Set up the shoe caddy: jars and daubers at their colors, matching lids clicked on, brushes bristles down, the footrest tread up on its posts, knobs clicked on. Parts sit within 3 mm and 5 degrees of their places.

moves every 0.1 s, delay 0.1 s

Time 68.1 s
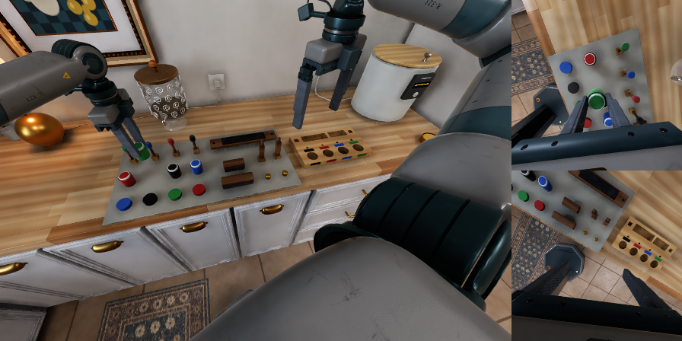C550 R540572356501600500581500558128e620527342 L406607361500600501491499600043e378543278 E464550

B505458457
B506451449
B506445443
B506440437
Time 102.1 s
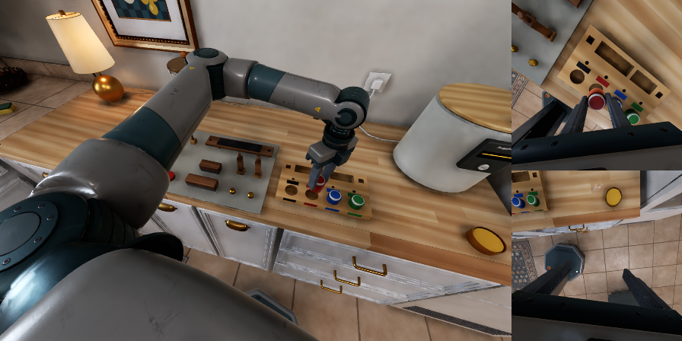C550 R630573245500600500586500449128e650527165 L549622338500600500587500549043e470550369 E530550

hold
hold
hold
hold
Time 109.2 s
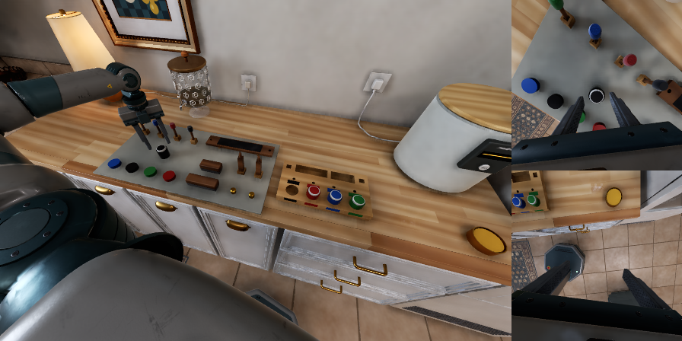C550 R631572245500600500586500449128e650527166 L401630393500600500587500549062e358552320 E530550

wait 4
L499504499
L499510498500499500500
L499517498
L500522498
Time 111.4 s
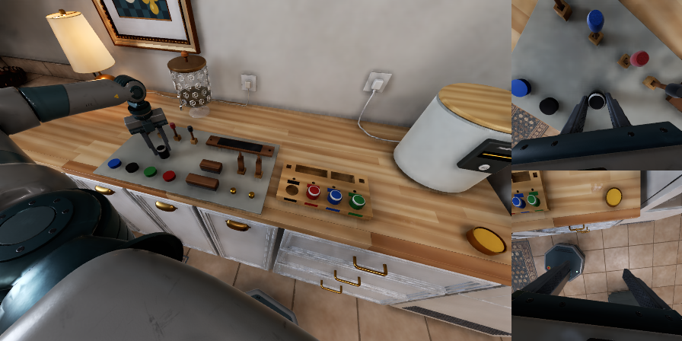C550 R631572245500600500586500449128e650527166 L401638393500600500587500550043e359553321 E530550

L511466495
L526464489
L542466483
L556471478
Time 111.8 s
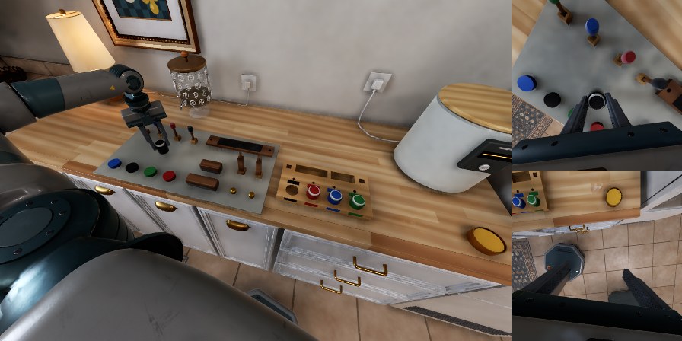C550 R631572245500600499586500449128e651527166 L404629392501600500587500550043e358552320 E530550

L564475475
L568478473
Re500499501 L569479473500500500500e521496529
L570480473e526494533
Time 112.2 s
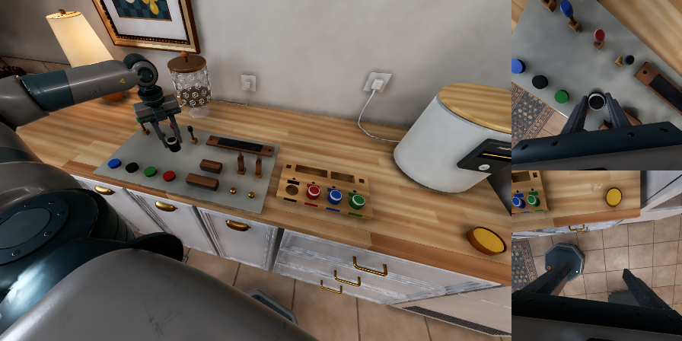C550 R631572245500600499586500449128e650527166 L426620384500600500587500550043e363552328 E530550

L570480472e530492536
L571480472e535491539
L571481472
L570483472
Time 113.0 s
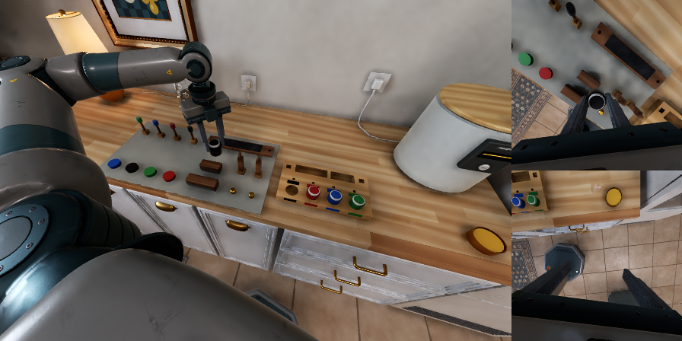C550 R631572245500600499586500449128e650527166 L467610368499600500586500550043e385547349 E530550

L571494472
L572497472
L572500472
L571504472e577496526
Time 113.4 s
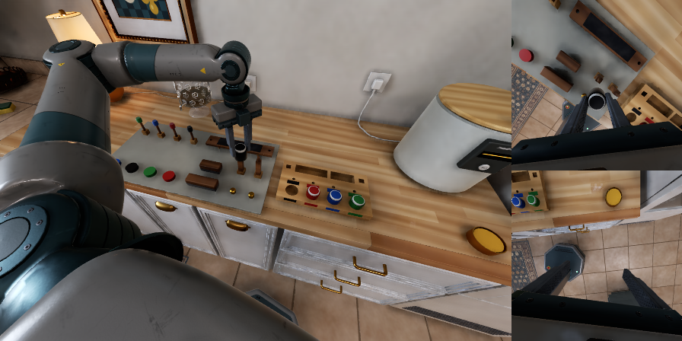C550 R631572245500600499586500449128e650527165 L493608358499600500587501550043e411544364 E530550

L570508472e579497521
L569513472
L567517473
L560523476
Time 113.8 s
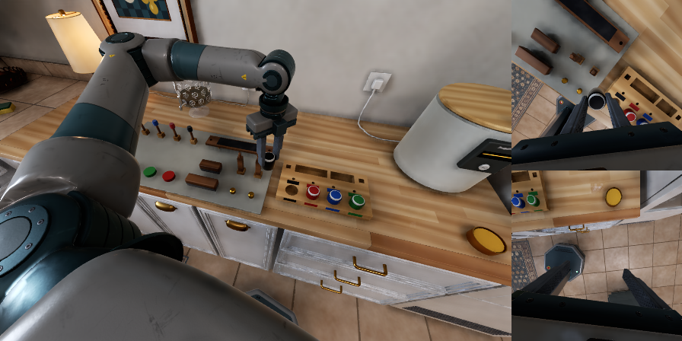C550 R630572245500600499586500449128e650527165 L512610350499600500587501550043e430543369 E530550

L549527480
L532526486
L518522492
L506514497
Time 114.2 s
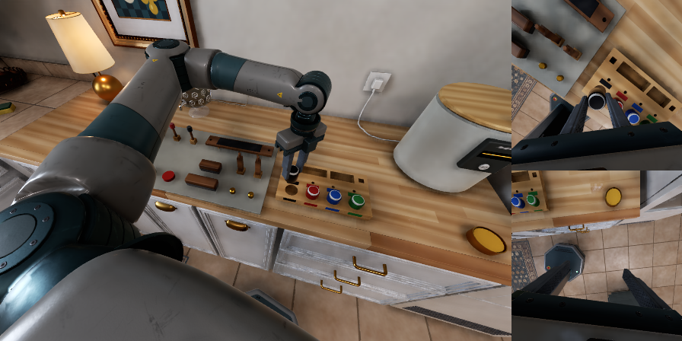C550 R630572245500600500586500449128e649527165 L529618344499600500587501550043e449547371 E530550

hold
hold
hold
hold
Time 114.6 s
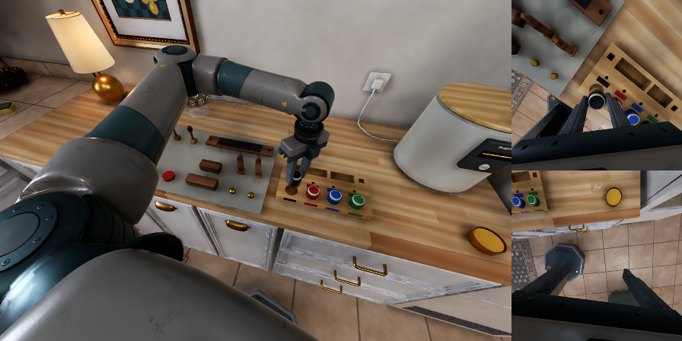C550 R630572245500600500586500449128e650527165 L532622343500600500587500550043e452550371 E530550

hold
hold
L497499500
hold
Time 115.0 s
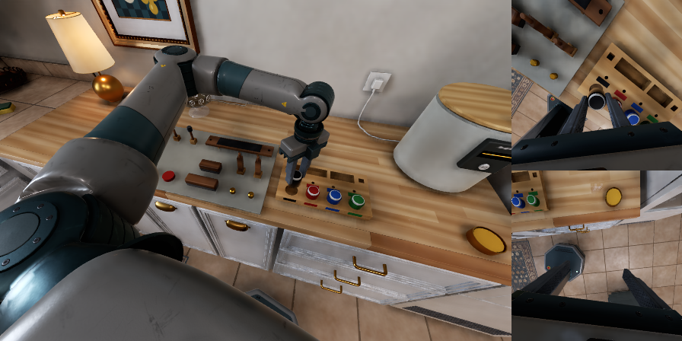C550 R630572245499600500586500449128e650527165 L532622343500600500587500550043e451550371 E530550

hold
hold
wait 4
L498506500500501500500
L498515500
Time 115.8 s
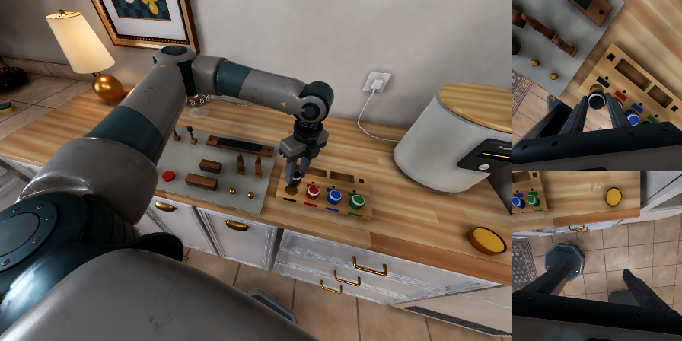C550 R630572245500600500586500449128e650527165 L531622343500600500587500550043e451550371 E530550

L498525500
L499531500e501517500
L499530499
L499526499
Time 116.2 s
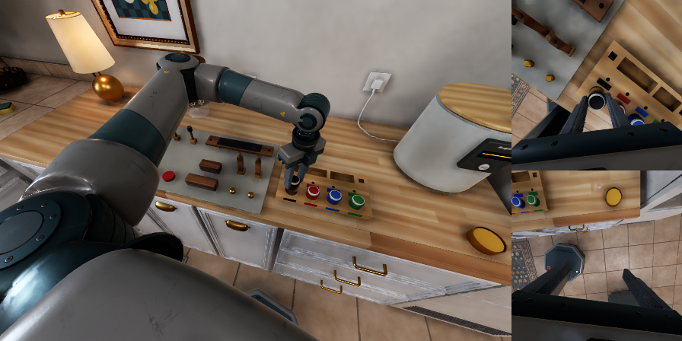C550 R630572245500600500586500449128e650527165 L531630343500600500587500549043e451554371 E530550

L498522499
L498518499500500499500
hold
L499506499
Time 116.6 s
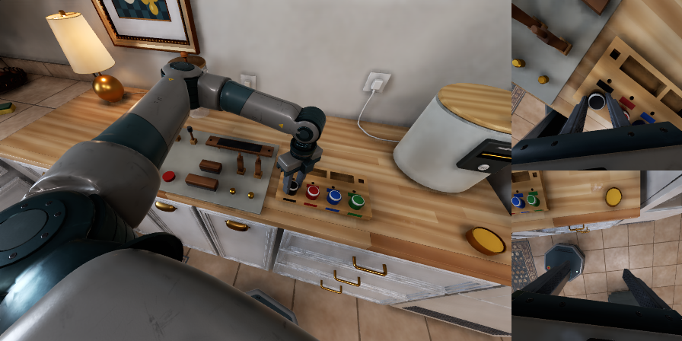C550 R630573245500600500586500449128e650527165 L531638343500600500587500549043e452558371 E530550

hold
hold
L499502500500500500515
hold
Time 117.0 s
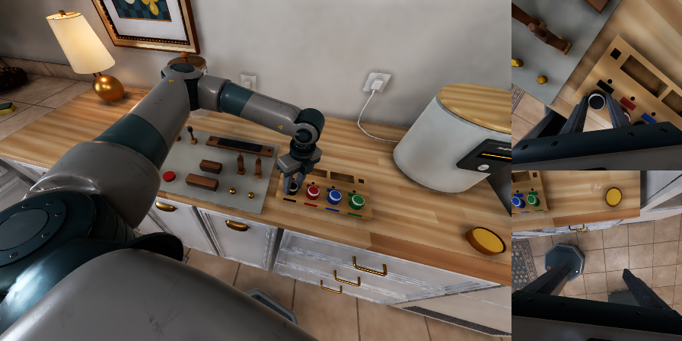C550 R630573245500600500586500449128e650527165 L531638343500600500587500549054e452559371 E530550

hold
hold
L498497499
L498491499
L498482500
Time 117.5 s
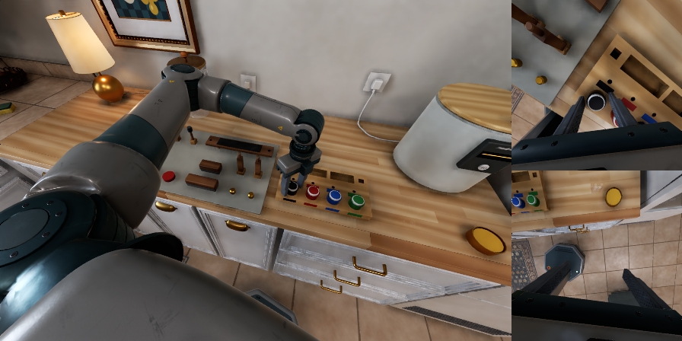C550 R630573245500600500586500449128e650527165 L531639343500600500587500549058e451560371 E530550

L496470501
L491461504
L478456510
L463457518
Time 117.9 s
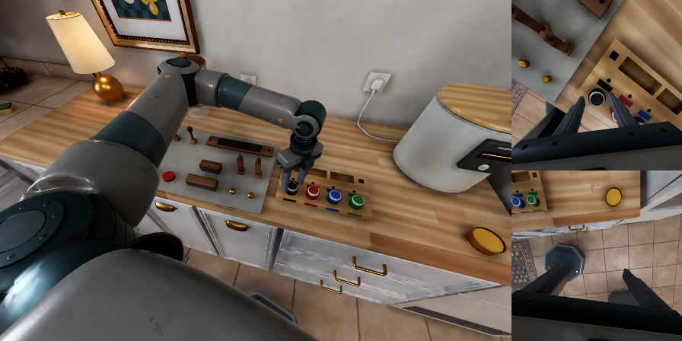C550 R630573245500600500586500449128e650527165 L531631344500600500587500549058e450555371 E530550

L450462525e445476495
L441468529e436480492
L437475532
L435480533
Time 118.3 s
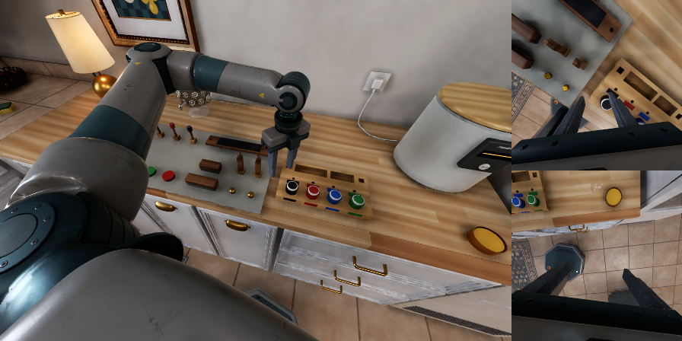C550 R630572245499600500586500449128e650527165 L518618351501600500587499549058e434547370 E530550

L433488533
L433492534
L432495534
L432498534
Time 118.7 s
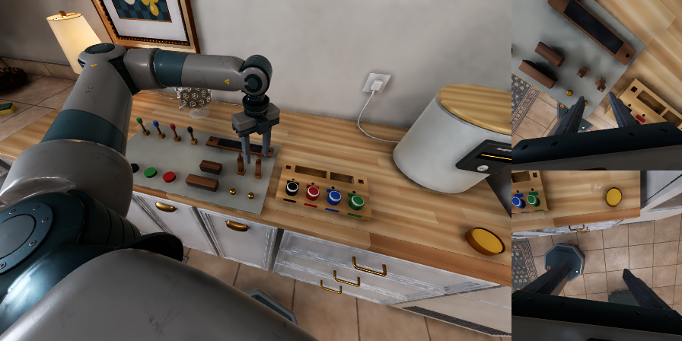C550 R630573245499600500586500449128e650528165 L498615361501600500587499549058e412547364 E530550

L432499534
L432499534e448502469
L433499534e452502469
L432499534e457502469
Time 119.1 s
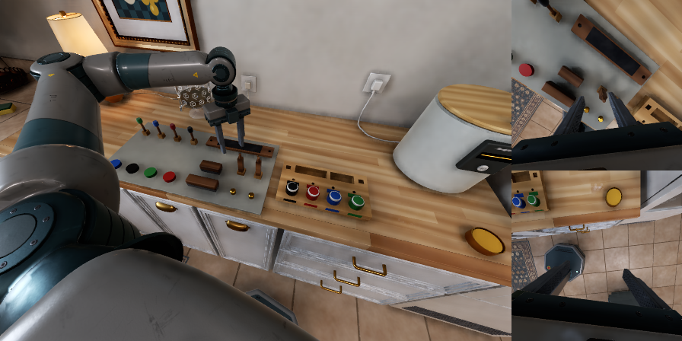C550 R631573245500600500586500449128e650528165 L474614374501600499587500549058e389548352 E530550

L433499534e461503470
L432500534e465503471
L433499534
L432500534
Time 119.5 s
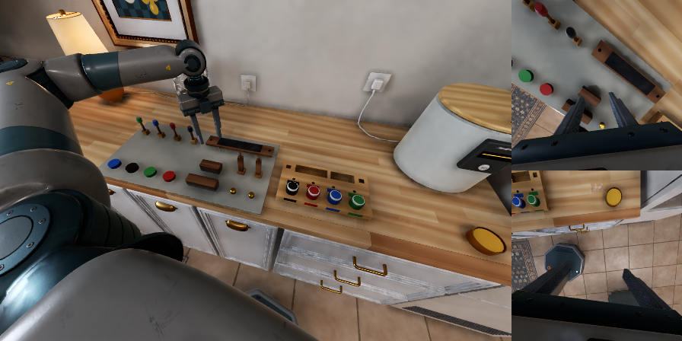C550 R631572245500600500586500449128e650527165 L456613384501600499587499549058e379548345 E530550

L432499534
L432499534
L433499534
L433499534
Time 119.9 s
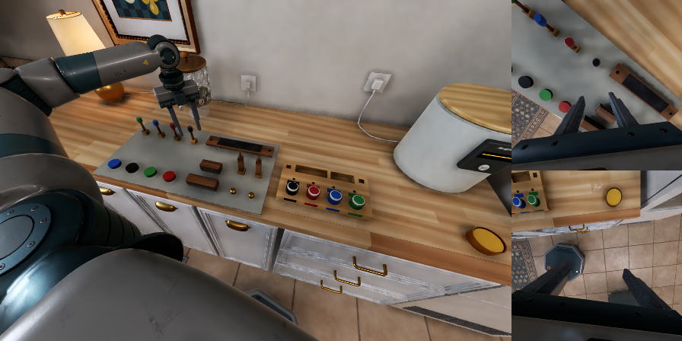C550 R631572245500600500586500449128e650527165 L434613395501600499587500549058e371550337 E530550

L433499534
L433499534
L433499534
L433499534
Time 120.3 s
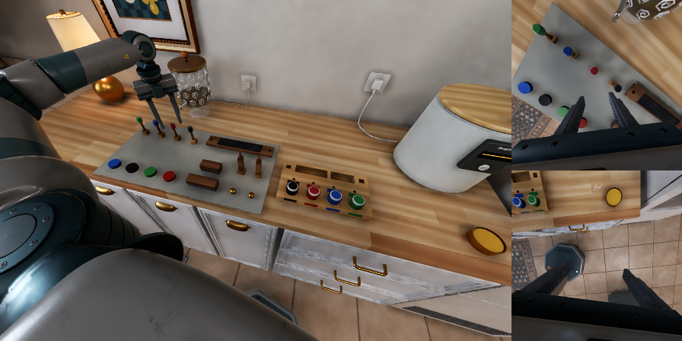C550 R631572245500600500586500449128e650527165 L413613406501600499587499549058e368550334 E530550

L433499534
Re500499500 L434500534e511496513
L434500534
L436501533
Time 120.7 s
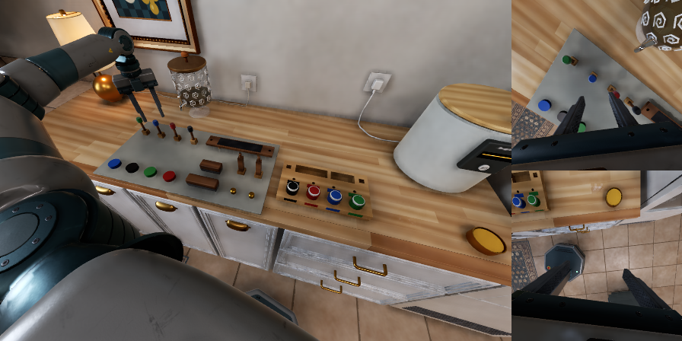C550 R631572245500600500586500449128e650527165 L392614417501600499587499549058e370550336 E530550

L441504530
L450508526
L465512519
L479513512
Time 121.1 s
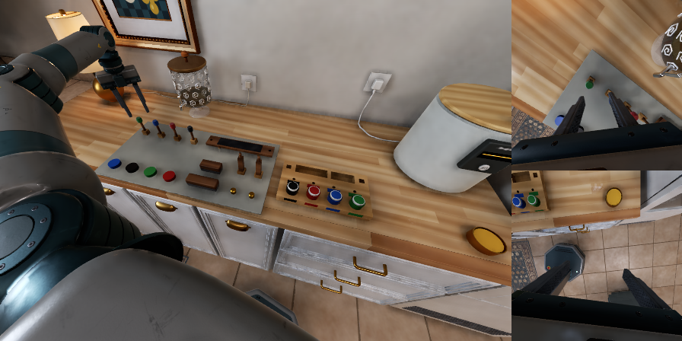C550 R631572245500600500586500449128e650527165 L373615427502600499587499549058e377549343 E530550

L490510505
hold
hold
hold
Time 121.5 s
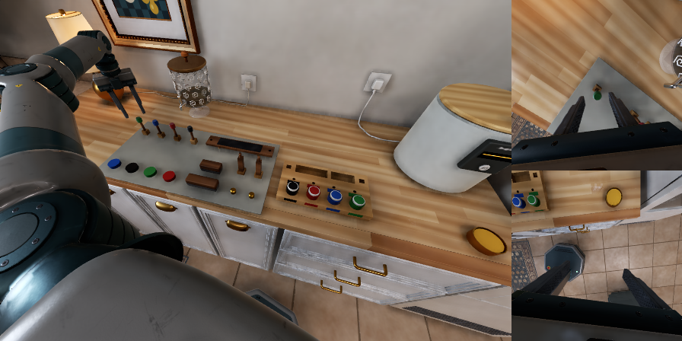C550 R631572245500600499586500449128e650527165 L367619430501600500587500549058e382551347 E530550

L501499499
hold
hold
hold
L502498498
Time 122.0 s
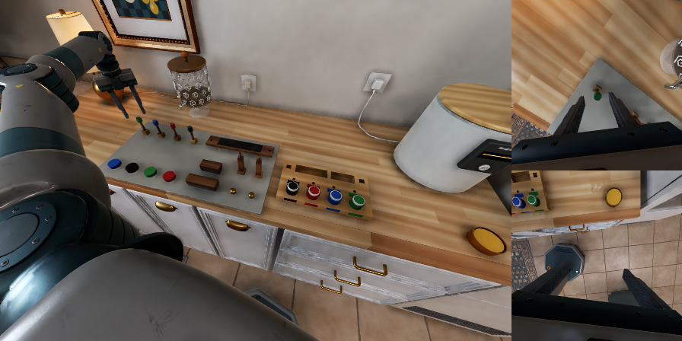C550 R631572245500600499586500449128e650527165 L367619431500600500587500549058e382551347 E530550

L503498498
hold
hold
hold
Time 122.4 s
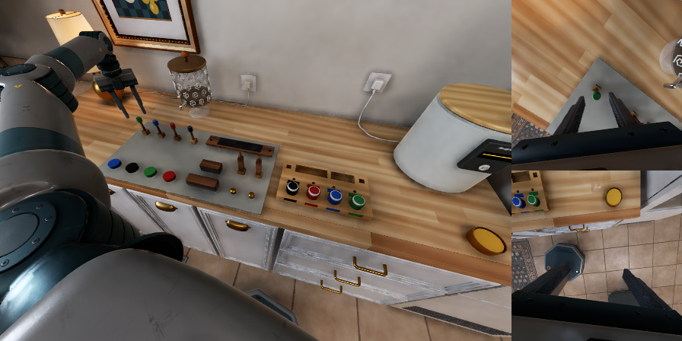C550 R631572245500600499586500449128e650527165 L368619431500600500587500549058e381551346 E530550

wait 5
L500498498
hold
hold
L500504498500500500484
L500510498
L500518498
L501523499
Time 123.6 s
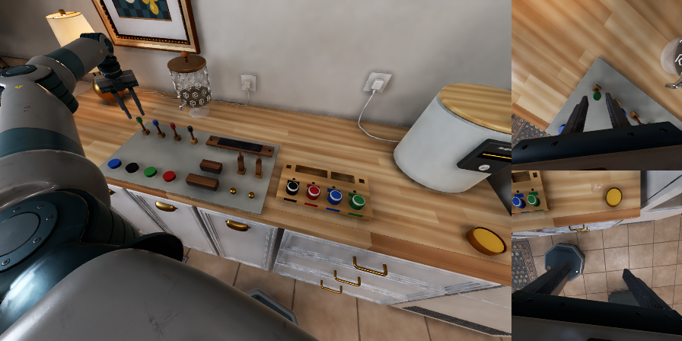C550 R631572245500600500586500449128e650527165 L367621430500600500587500549042e381551346 E530550

L501522499
L500518499
L500510499
hold
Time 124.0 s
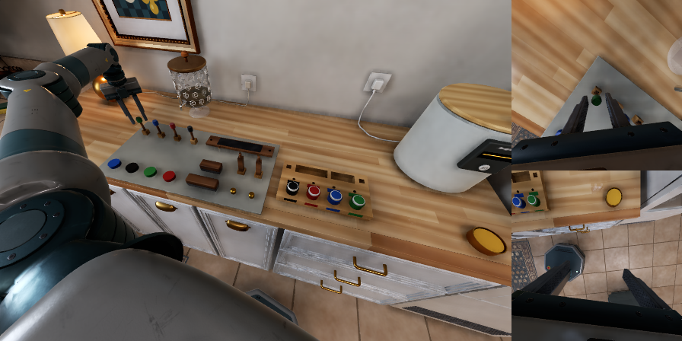C550 R631572245500600499586500449128e650527165 L368628430500600500587500549042e382554347 E530550

hold
hold
L500499498501500500460
L500499498500500500460
L500498498500500500460
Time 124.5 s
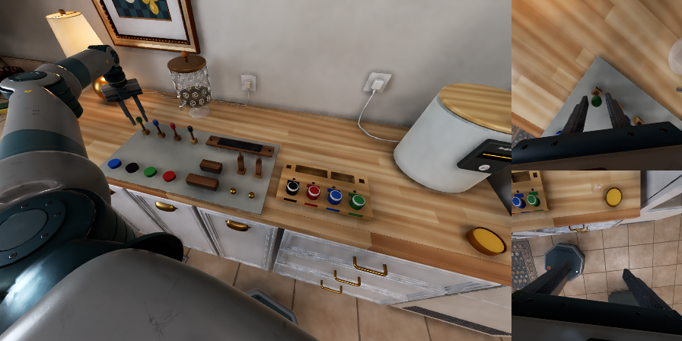C550 R631572245500600500586500449128e650527165 L368629430500600500587500549027e382554347 E530550

L500498499500500500490
L501497499500500500490
L501491499500500500490
L501482498
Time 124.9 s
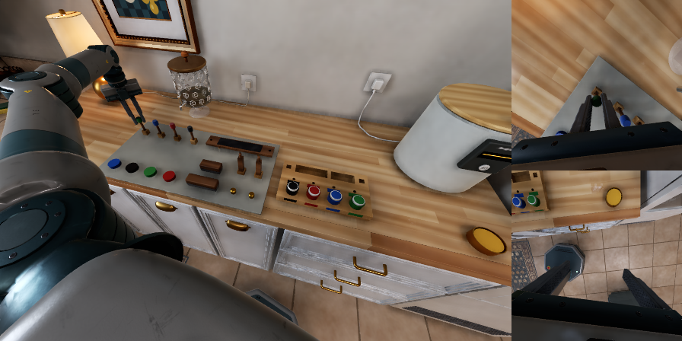C550 R631572245500600500586500449128e650527165 L368629430500600500587500549022e382554347 E530550

L500468498
L500456498
L500449498
L503449498
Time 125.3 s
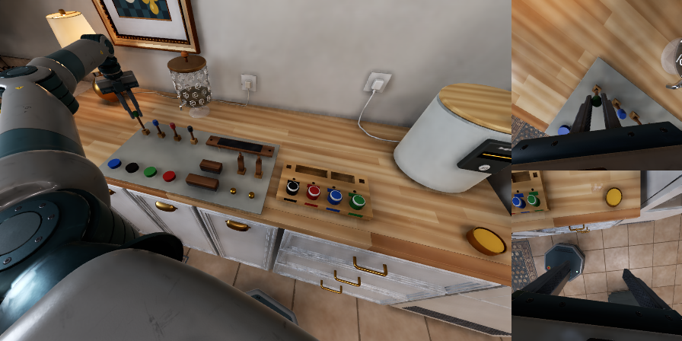C550 R631572245500600499586500449128e650527165 L368617430501600500587499549022e381550346 E530550

L511456494
L521464490
L537474484
L550481478
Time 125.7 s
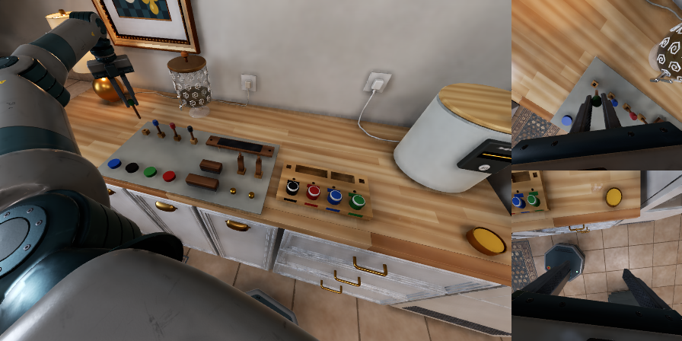C550 R631572245500600499586500449128e650527165 L371606429500600500587500549022e380547345 E530550

L562488473
L567492471
L570495470e491499489
L570496470
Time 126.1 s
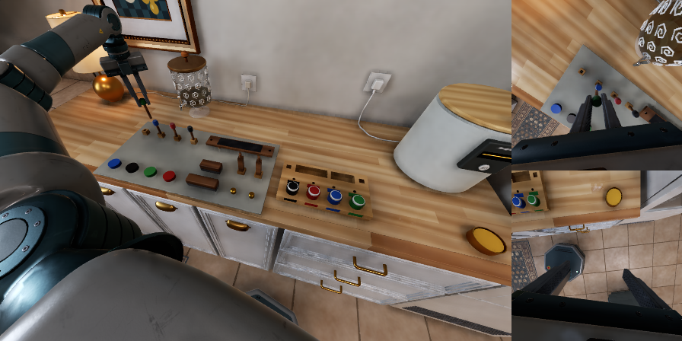C550 R631572245500600499586500449128e650527165 L390602422499600501587500549022e373547339 E530550

L570496470
L570496470
L570496470
L570497470
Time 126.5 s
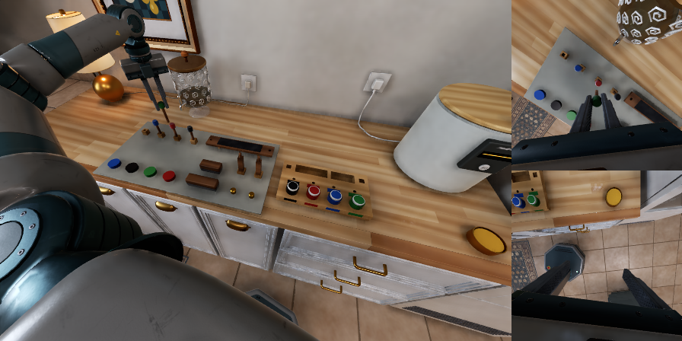C550 R631572245500600499586500449128e650527165 L412600413499600501587500549022e372547338 E530550

L570497470
L571497470
L571496470e521493519
L570496470e523492520
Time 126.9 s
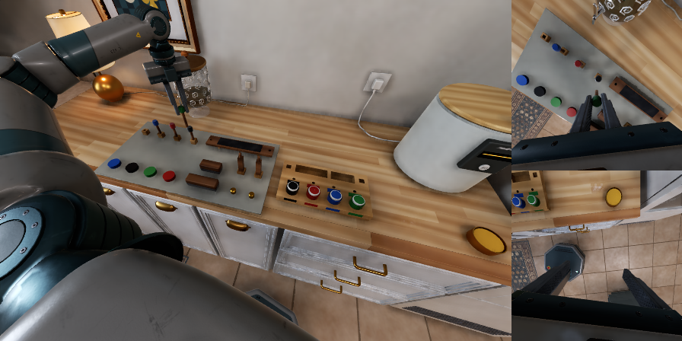C550 R631572245500600499586500449128e650527165 L434600404500600500587500549022e376546341 E530550

L570496471e528491523
L570496470e532492525
L570496471e537492527
L569496471e540491527
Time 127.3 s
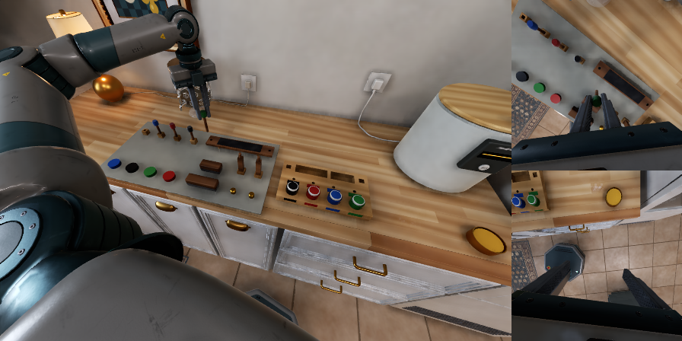C550 R631572245500600499586500449128e650527165 L458599394500600500587500549022e386543350 E530550

L569496471
L568496471
L569496470
L569497470
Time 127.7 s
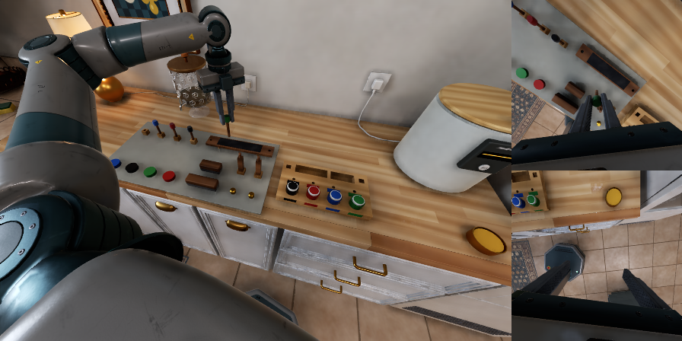C550 R631572245500600499586500449128e650527165 L477598386500600500587500549022e396541356 E530550

L569497471e558491524
L568497471e558489521
L568498471
L568500471
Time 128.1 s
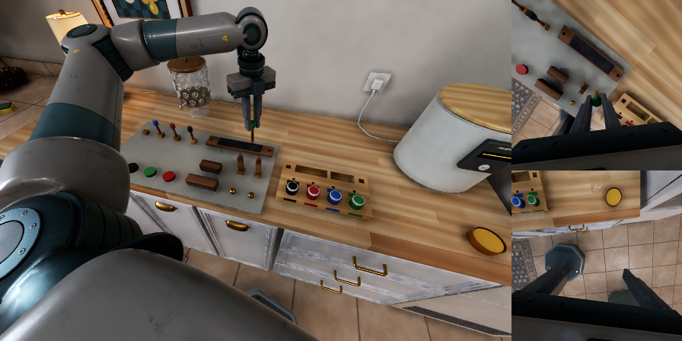C550 R630572245500600499586500449128e650527165 L499597377500600500587500549022e413538364 E530550

L568503471
L568505471
L568506471
L568507472e571497504
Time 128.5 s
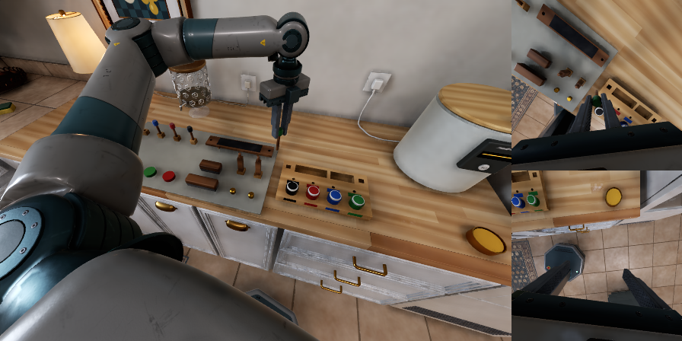C550 R630573245500600499586500449128e650527165 L521598368500600499587501549022e434537369 E530550

L567508472e570499501
L567508472
L567508471
L567508471
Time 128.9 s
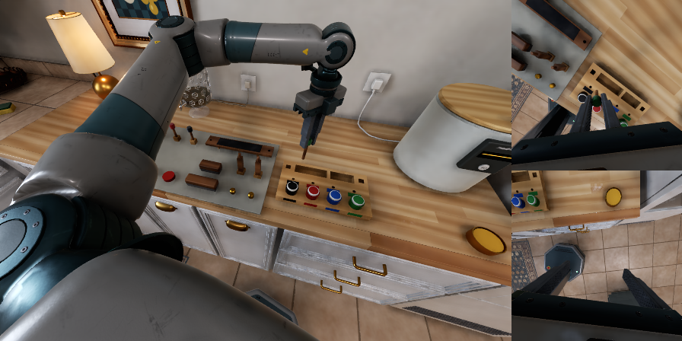C550 R630573245500600500586500449128e650527165 L543601359500600499587501549022e456536370 E530550

L567508472
L567508472
L567509472501500499500
L565510472
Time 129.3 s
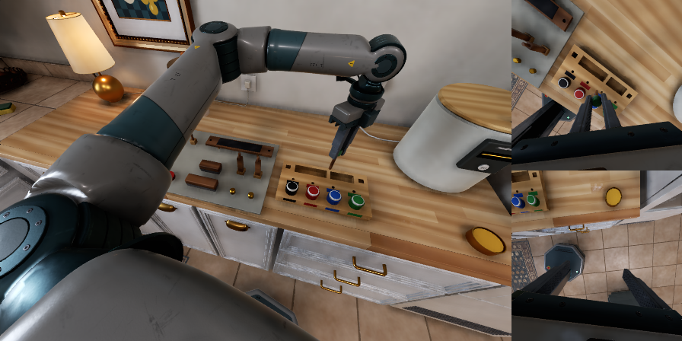C550 R630573245500600500586500449128e649527165 L564604350499600499587501549022e478538366 E530550

L559513475
L550516479
L534517486
L519517492
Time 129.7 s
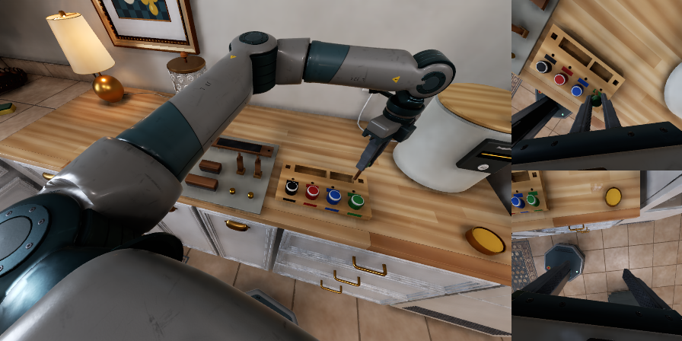C550 R630573245500600500586500449128e649527166 L583608343499600500587501549022e497540359 E530550

L507512496
hold
hold
hold
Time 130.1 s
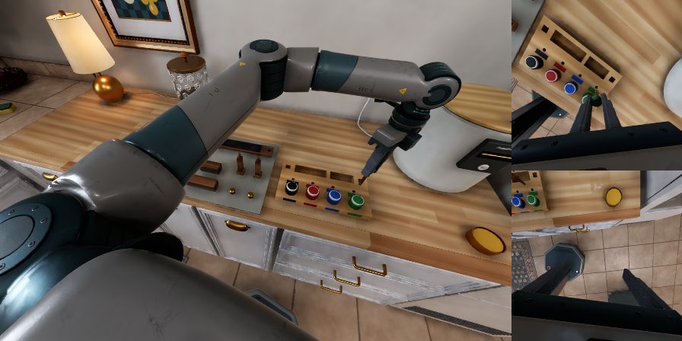C550 R630573245500600500586500449128e649527165 L587612341500600500587500549022e502543356 E530550

hold
hold
hold
L497499501
hold
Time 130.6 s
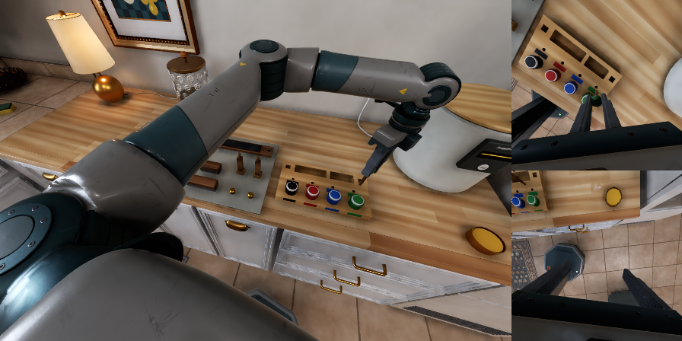C550 R630573245499600500586500449128e649527165 L587612341500600500587500549022e502543356 E530550

L497499501
hold
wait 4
L498506500
L498514499
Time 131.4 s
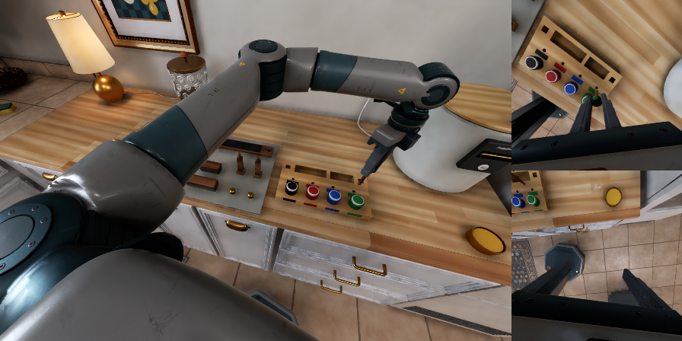C550 R630573245500600500586500449128e649527165 L586612341500600500587500549022e502543357 E530550

L498525499
L498530499e504516499
L498530499
L499526500
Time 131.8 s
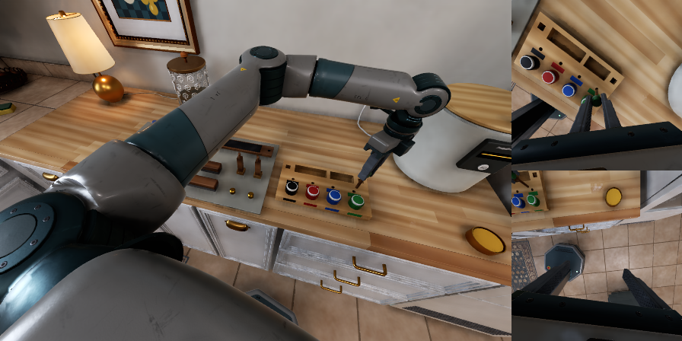C550 R630573245500600500586500449128e649527165 L586619341500600500587500549022e502547357 E530550

L498522499
L499518499
L498512499
hold
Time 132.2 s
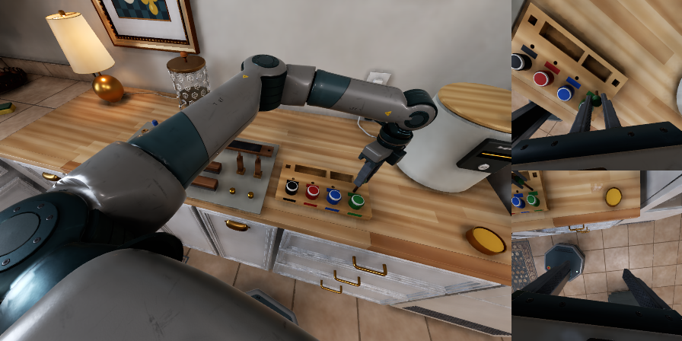C550 R630572245500600500586500449128e649527165 L586626341500600500587500549022e502551357 E530550

hold
hold
L499500500500500500520
hold
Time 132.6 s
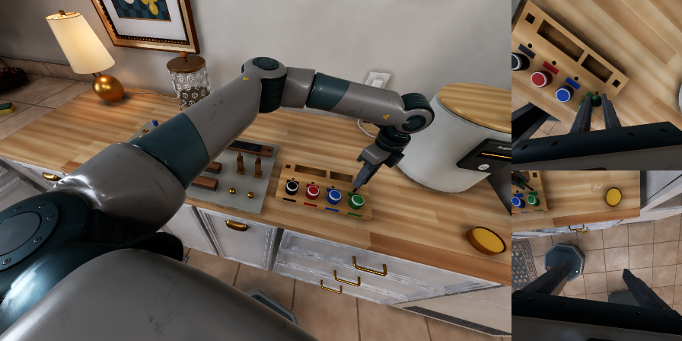C550 R630572245500600500586500449128e649527166 L586628341500600500587500549022e503551357 E530550

L499500500
hold
L498494499
L498487499
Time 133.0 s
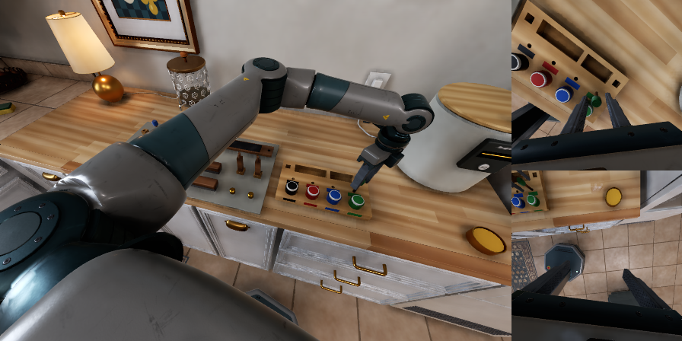C550 R630572245500600500586500449128e649527165 L586628341500600500587500549042e503551357 E530550

L497477500
L495469501
L486467505
L472470511
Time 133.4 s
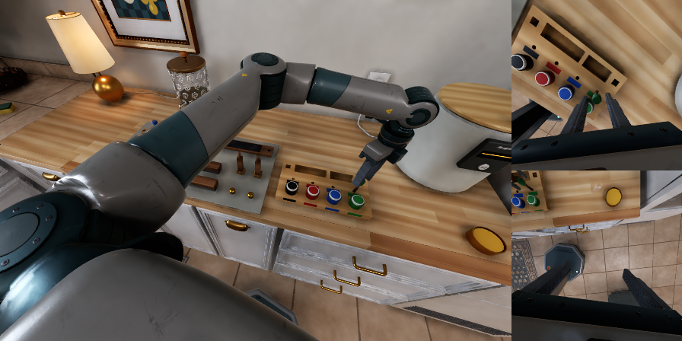C550 R630572245500600500586500449128e649527165 L586621342500600500587500549042e501547357 E530550

L455478518
L441485524
L432492527
L428496528
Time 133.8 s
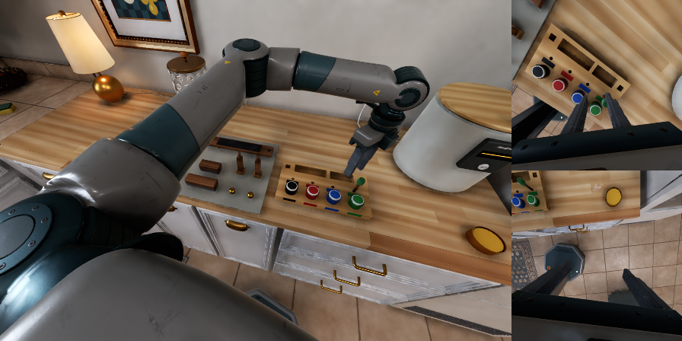C550 R630572245499600500586500449128e649527166 L575615346501600501587499549042e491544362 E530550

L427497528
L427498528e429499515
L427498528e429499511
L427498529e428499507
